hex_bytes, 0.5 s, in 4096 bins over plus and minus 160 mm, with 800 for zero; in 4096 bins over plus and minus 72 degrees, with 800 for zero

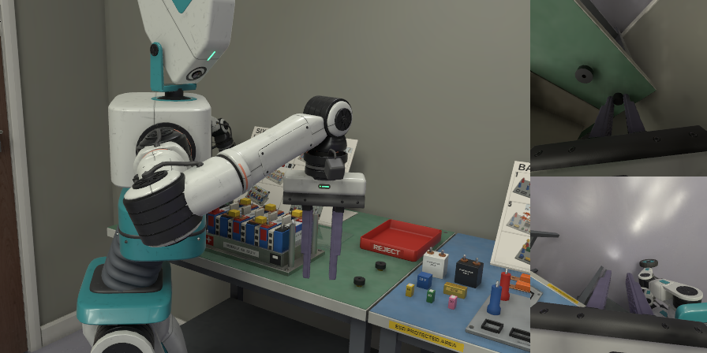R 101 372 862, 0 100 0, -100 0 9, 32. L -69 559 2089, 39 91 14, -33 0 94, 21. Base. Camera 1399, 1 24 97, 100 -3 0

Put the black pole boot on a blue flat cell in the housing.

800800800800800800C0C800800800800800800FFF800800800
